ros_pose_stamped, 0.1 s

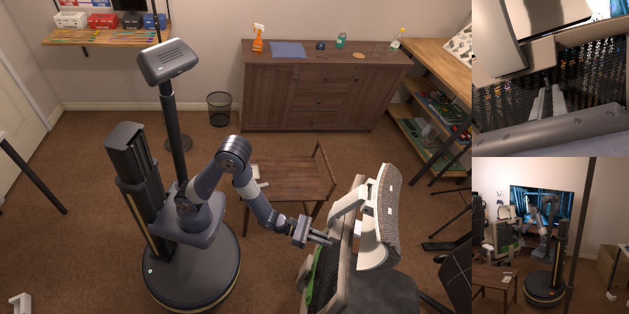R 606 -50 924, 99 -14 7, -14 -99 0, 11. Base. Camera 369 -525 1783, -16 65 -74, 96 27 4
pose: {position: {x: 0.6063, y: -0.0495, z: 0.9236}, orientation: {x: 0.681, y: -0.047, z: 0.729, w: 0.050}}
gripper: {position: 0.0111}
base: {forward: 0.0000, left: 0.0000, turn_left: 0.000}

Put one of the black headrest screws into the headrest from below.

pose: {position: {x: 0.6060, y: -0.0501, z: 0.9267}, orientation: {x: 0.680, y: -0.047, z: 0.730, w: 0.050}}
gripper: {position: 0.0001}
base: {forward: 0.0000, left: 0.0001, turn_left: 0.000}
